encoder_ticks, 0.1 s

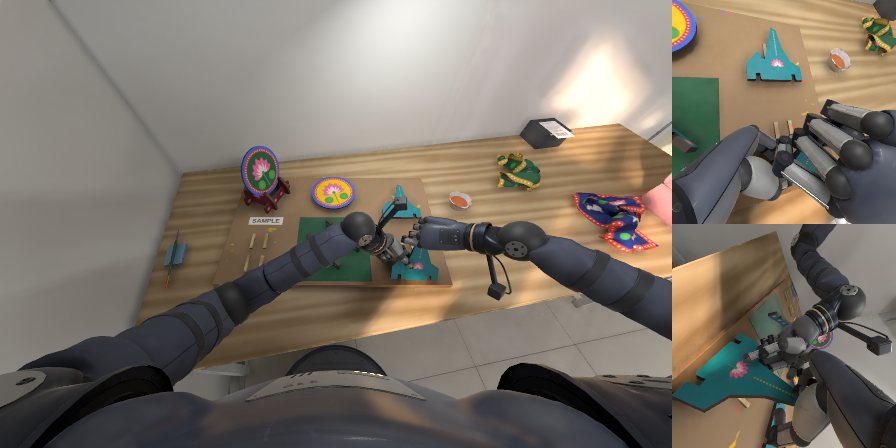R joints 9 74 -33 127 78 -30 -64, 435 -224 103, 58 5 -81, 2 100 8, 27, tips 16 17 107, 16 75 108, 6 44 73, -10 42 63, -21 39 59. L joints 32 2 -60 96 38 -74 92, 386 -197 59, -46 -69 -56, -79 3 61, 3, tips 15 -38 124, 25 -55 125, 5 -56 125, -10 -43 56, -22 -42 51. Torso joints 715. Camera 123 -1 616, 58 0 -82, 0 -100 0
2149,2892,1672,3489,2930,1711,1317,27,16,17,107,16,75,108,6,44,73,-10,42,63,-21,39,59,2413,2073,1368,3136,2483,1205,3096,3,15,-38,124,25,-55,125,5,-56,125,-10,-43,56,-22,-42,51,715

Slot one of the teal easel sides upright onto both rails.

2153,2924,1701,3517,2905,1697,1430,27,16,17,107,16,75,108,6,43,73,-10,42,65,-21,39,59,2413,2074,1368,3137,2483,1206,3096,0,18,-62,114,21,-43,120,5,-45,119,-10,-43,56,-21,-41,52,715
